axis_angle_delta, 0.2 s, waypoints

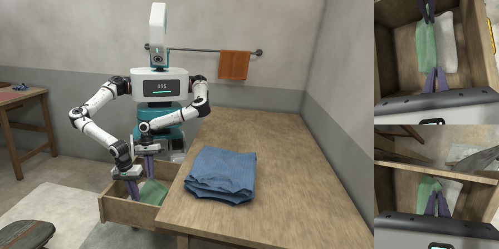R 541 -177 712, 5 21 -98, -45 -87 -21, 8. L 386 -96 714, 35 4 -93, -45 -87 -21, 8. Base. Camera 1423 -181 1432, -90 23 -38, 24 97 3

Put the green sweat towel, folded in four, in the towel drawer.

right position: -0.6 -1.3 -0.7; rotation: -0.90 0.45 0.00 3.6; gripper: 0.4
left position: -0.7 -1.2 -0.6; rotation: -0.90 0.45 0.00 3.6; gripper: 0.5
base: 0.0 0.0 0.0
